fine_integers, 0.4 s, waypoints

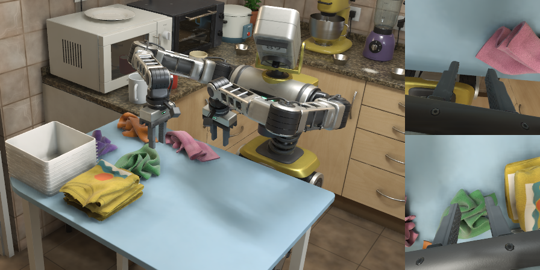R 450 -165 151, -1 0 -100, 100 3 -1, 36. L 209 -95 94, -23 -6 -97, -4 -100 7, 40. Base. Camera 1507 774 906, -72 -52 -46, -61 79 6
45046,-16517,15096,-21800,-22577,98,3587,20925,-9487,9398,30570,-753,-3478,3963,0,0,0

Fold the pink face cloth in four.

45044,-16489,15121,-21837,-22615,75,3587,19130,-12395,4798,30516,403,-3654,3963,12,0,0
